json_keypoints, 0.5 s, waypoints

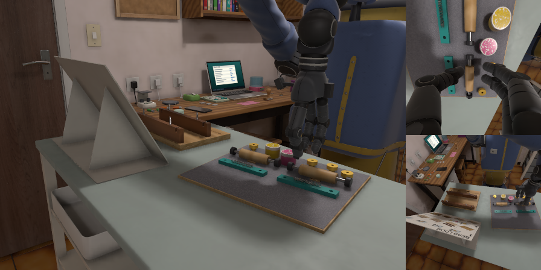R 639 201 77, -1 -1 -100, -99 -13 1, 37, tips 0 -31 177, 15 29 178, -15 29 178. Base. Camera 1281 591 319, -62 -73 -29, -76 64 0
{"arm": {"points": [640.0, 202.2, 196.6, 667.1, 204.4, 76.2, 610.0, 196.9, 77.0], "thumb": [0.0, -30.7, 176.8], "index": [15.2, 29.2, 178.1], "middle": [-15.2, 29.4, 178.4]}, "base": [0.0, 0.0, 0.000]}

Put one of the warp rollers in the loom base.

{"arm": {"points": [638.8, 252.0, 190.7, 667.1, 255.9, 70.7, 610.3, 247.1, 70.7], "thumb": [0.0, -30.5, 176.8], "index": [15.2, 28.6, 178.0], "middle": [-15.2, 28.9, 178.4]}, "base": [0.0, 0.1, 0.000]}
